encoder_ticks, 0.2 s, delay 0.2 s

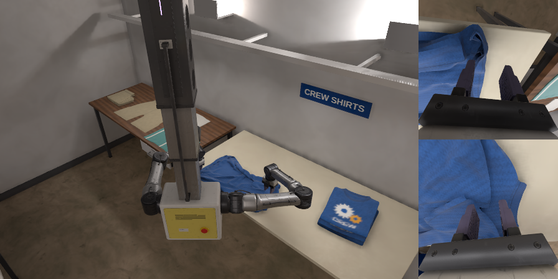R joints 53 84 -63 115 83 -81 -108, 401 -462 66, 2 3 -100, -67 -74 -3, 36. L joints 92 8 -108 64 86 -77 11, 657 52 66, 18 16 -97, 70 67 24, 44. Torso joints 253. Base. Camera -1154 -232 1529, 83 8 -55, 5 -100 -7
2657,3000,1332,3353,2997,1122,823,36,3094,2144,817,2774,3023,1173,2174,44,253,0,0,2048

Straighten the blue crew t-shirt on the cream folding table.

2635,2971,1319,3324,2969,1148,824,36,3094,2144,817,2775,3023,1173,2175,44,253,0,0,2048
